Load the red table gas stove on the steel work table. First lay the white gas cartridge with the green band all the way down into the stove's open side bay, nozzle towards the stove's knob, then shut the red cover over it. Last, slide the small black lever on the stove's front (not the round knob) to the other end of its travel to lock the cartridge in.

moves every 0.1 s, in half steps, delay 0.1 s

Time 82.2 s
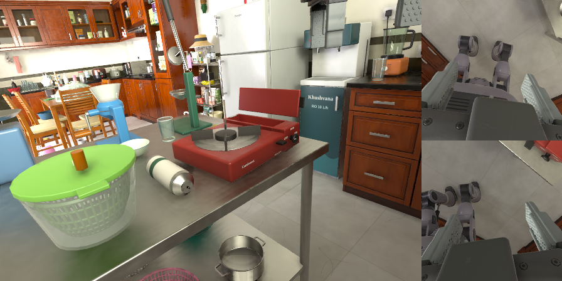C521 R558507382500600501512500599094e625474403 L542501292500600500513500599094e556459222

hold
R501500503
R501502510499504502500
R501508523499512506500
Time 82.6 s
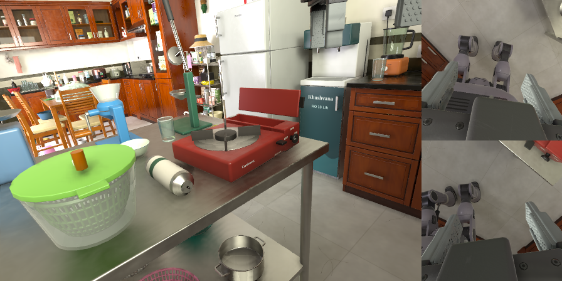C521 R558507383500600501512500599094e625474403 L542501292500600500513500599094e556459222

R500516537498518508500
R500522548496524511500e523540520
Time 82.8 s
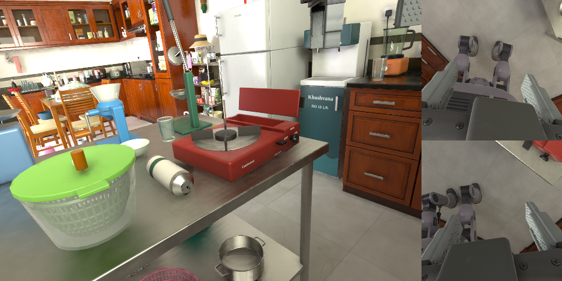C521 R558507385498600500516500599094e626476404 L542501291500600500513500599094e556459222

R499530555493530512500e526552524
R497542558492532514500e525564525
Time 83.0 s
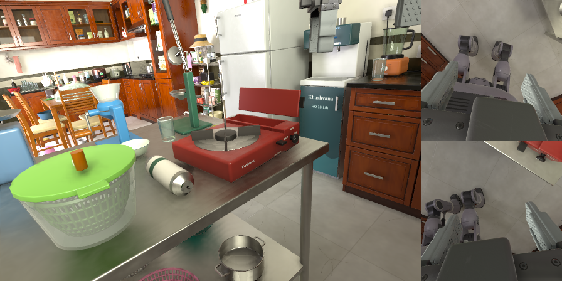C521 R558510390494600499525503597094e628480406 L542501292500600500513500599094e556459222

R490554559492534514500e517578528
R480560551490534513500e506584526
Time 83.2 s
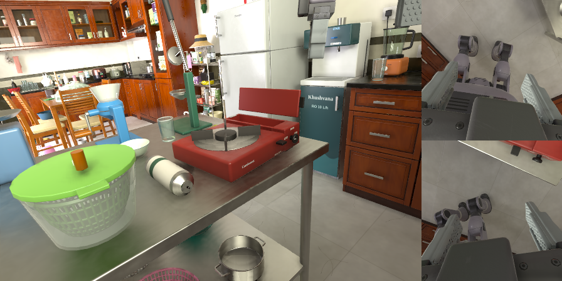C521 R558514396488599497536507593094e631487409 L542501291500600500513500599094e556459222

R468566540490532513500e489588524
R456570526490528513500e478590519
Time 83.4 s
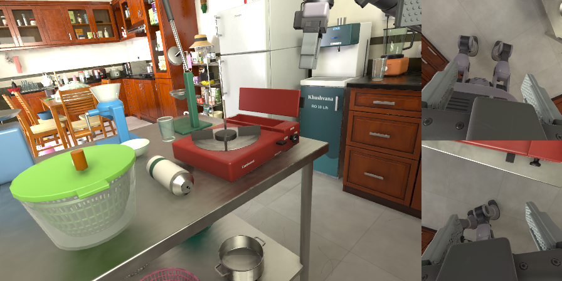C521 R556520402482598495547513587094e631496412 L542501292500600500513500599094e556459222

R442570509491522511500e463590513
R431564491493518512500e449580508 Le502498501
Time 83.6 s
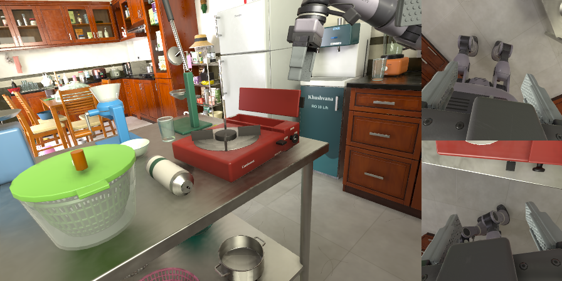C521 R552527405477597493555519581094e629506414 L542501292500600500513500599094e556459222

R424552476496514511500e441570503
R418538463500510512500e430558497
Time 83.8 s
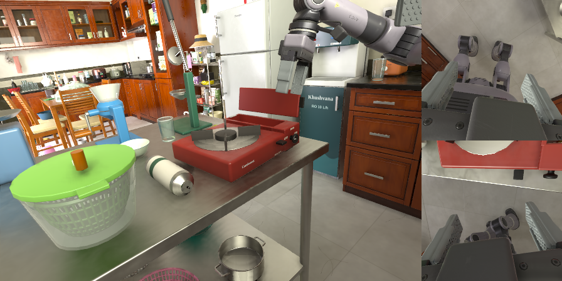C521 R545534404472596491560524577094e624515415 L542501292500600500513500599094e556459222

R419526457501506510500e430542493
R427516454503504511500e437532490
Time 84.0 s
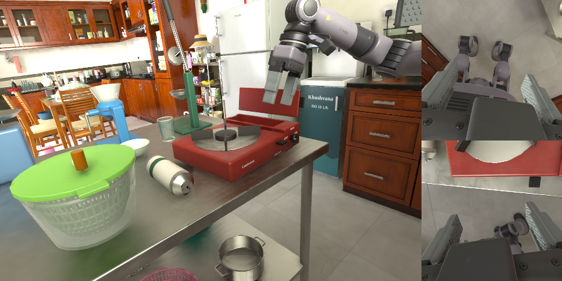C521 R536538401468594492562527574094e616521415 L542501292500600500513500599094e556459222

R436508455503502511500e442520488
R447502459504500509500e453512490
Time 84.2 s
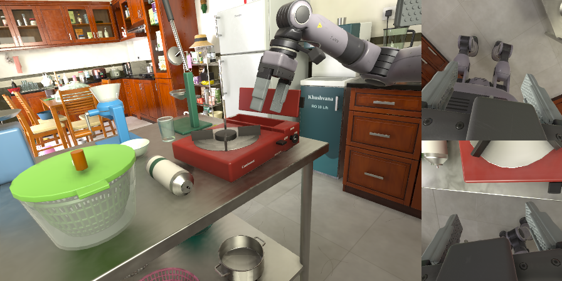C521 R528540396464593493562529573094e609525413 L542501292500600500513500599094e556459222

R460498468505500507500e464506491
R475496479503500506500
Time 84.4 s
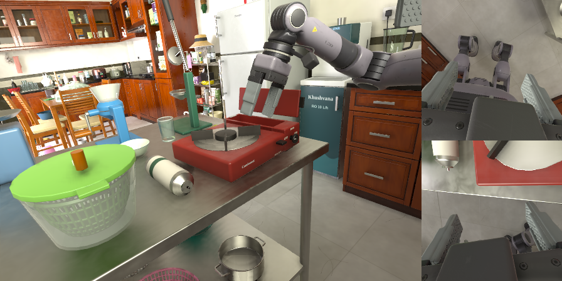C521 R523541391461592494561530573094e604526412 L542501292500600500513500599094e556459222

R490498490
hold
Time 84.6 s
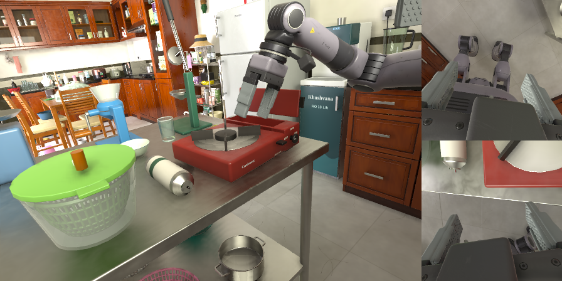C521 R520540389459591496560530574094e601526411 L542501291500600500513500599094e556459222

hold
hold
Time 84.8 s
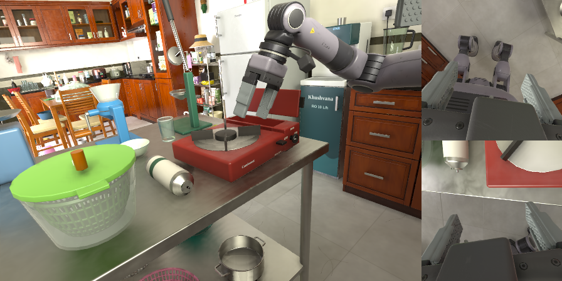C521 R519540388459591496560531574094e600527411 L542501292500600500513500599094e556459222

R487504499501502498496
R467510497504504497492
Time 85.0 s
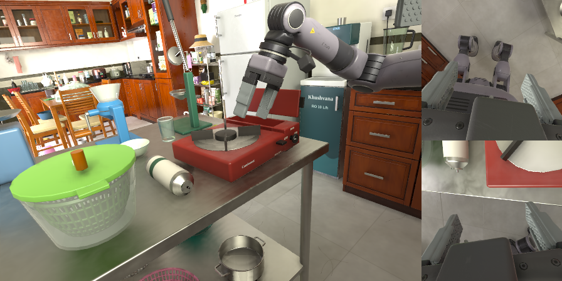C521 R519540388459591496560531574094e600527411 L542501292500600500513500599094e556459222

R442520493506508497500
R427530491509512496500
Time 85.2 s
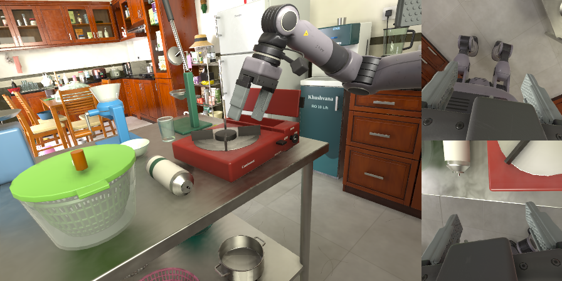C521 R515542388460591498562529573091e597528410 L542501292500600500513500599094e556459222

R415536491511514497500
R409540490513514498500
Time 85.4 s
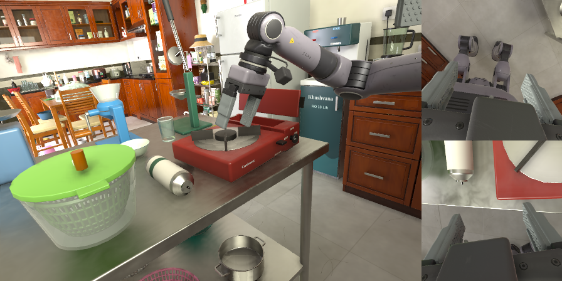C521 R506545387461592503566526571086e589529406 L542501292500600500513500599094e556459222

R406540491513514498500
R407540489513514498500
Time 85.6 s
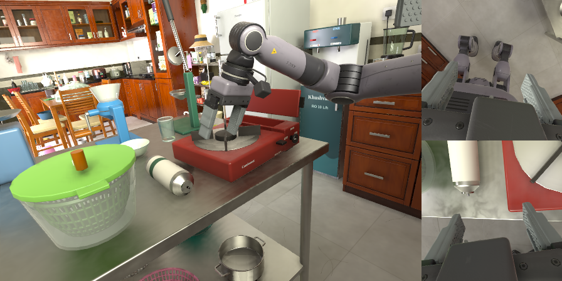C521 R497550386463592508570522568086e581530401 L542501292500600500513500599094e556459222

R411540491513514498500
R420538492513514498500
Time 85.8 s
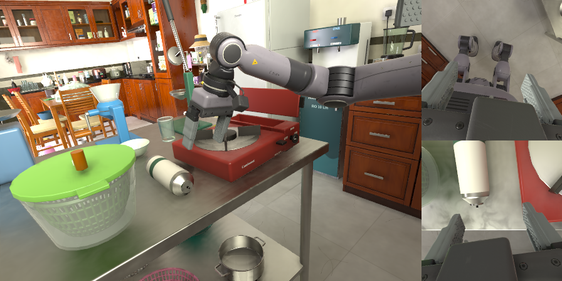C521 R487554385465593514573518566086e572530395 L542501292500600500513500599094e556459222

R438530495510510499500
R458520497506506501500
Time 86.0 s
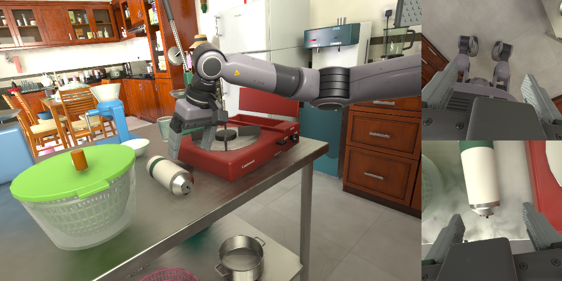C521 R479558384467592519577515562086e565529388 L542501292500600500513500599094e556459222

R479510500503504502500
hold
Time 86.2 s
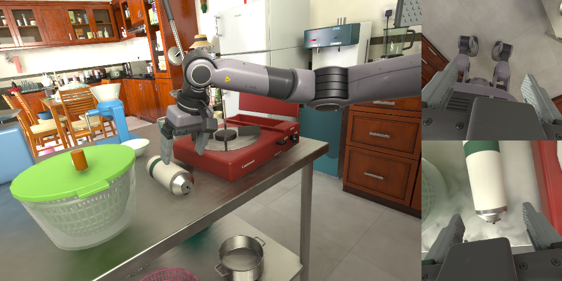C521 R475560383467592521578514561086e562528384 L542501292500600500513500599094e556459222

hold
hold
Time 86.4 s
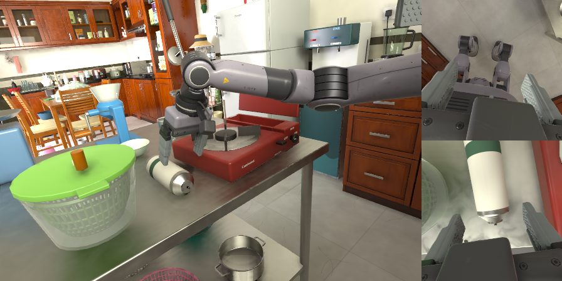C521 R475560383467592522578514561086e561528383 L542501291500600500513500599094e556459222

hold
hold
R495514504
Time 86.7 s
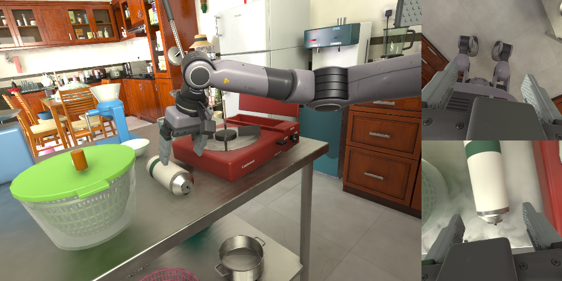C521 R475560383467592522578514561086e561528384 L542501292500600500513500599094e556459222

R489528508
R481546510
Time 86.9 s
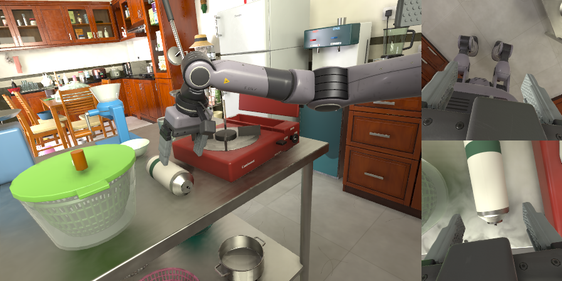C521 R475561384467592522578514561086e561529383 L542501291500600500513500599094e556459222

R477556512500502500500
R479558513
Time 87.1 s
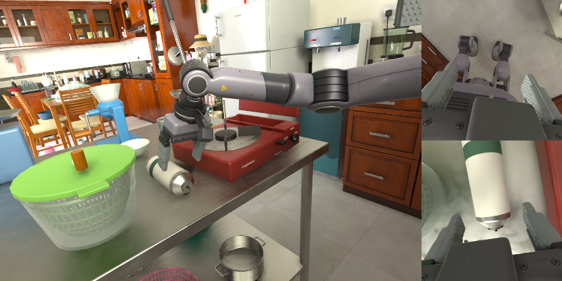C521 R473565385467592522578514561086e561530382 L542501292500600500513500599094e556459222

R481554513
R485542510
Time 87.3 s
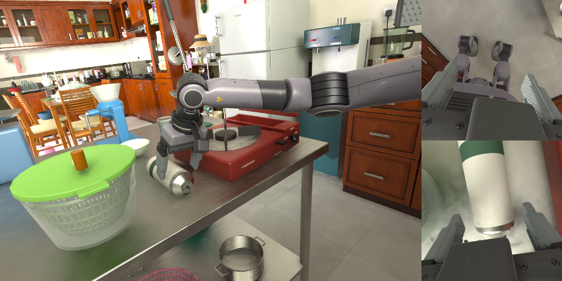C521 R470572386467592522579514560086e559531379 L542501292500600500513500599094e556459222

R489528508
R493516505
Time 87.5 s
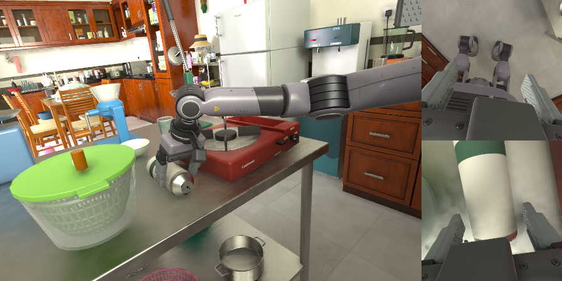C521 R469577387467592522579513560086e558532377 L542501292500600500513500599094e556459222

R495510502
R497506501
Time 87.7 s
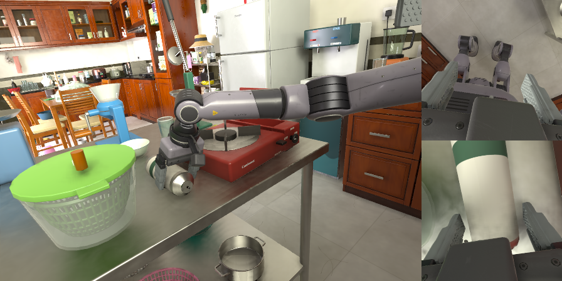C521 R468579388467592522579514560086e558532376 L542501292500600500513500599094e556459222

hold
hold
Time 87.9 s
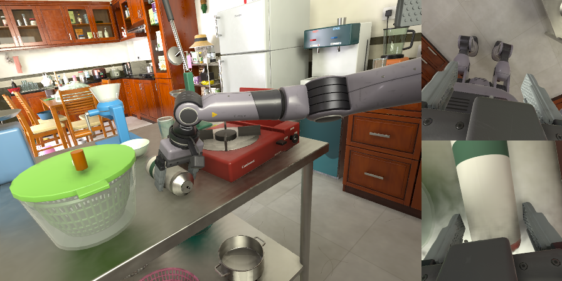C521 R467580388467592522579514560086e557532376 L542501292500600500513500599094e556459222

R500498500500500500460
R500498500500500500460
R500500500500500500460
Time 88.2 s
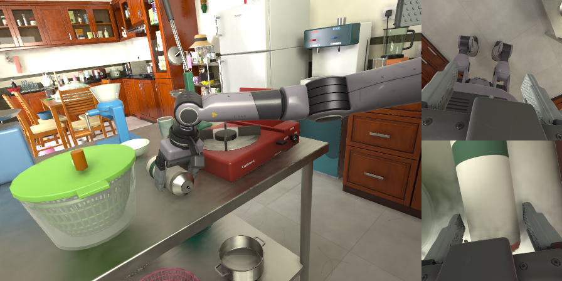C521 R467580388467592522579514560086e557532376 L542501292500600500513500599094e556459222

hold
R500500500500500500460
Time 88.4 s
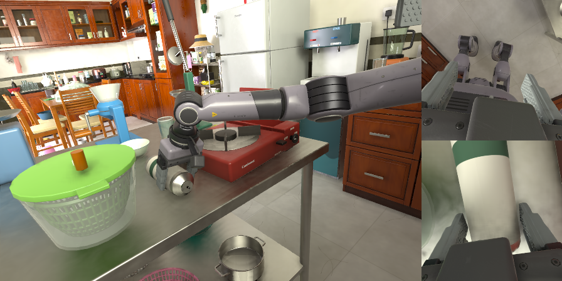C521 R467579388467592522579514560064e557532376 L542501292500600500513500599094e556459222

R500500500500500500490
R500500500500500500490
R500500500500500500490
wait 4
R500494496499504502500
R501488489499508502500
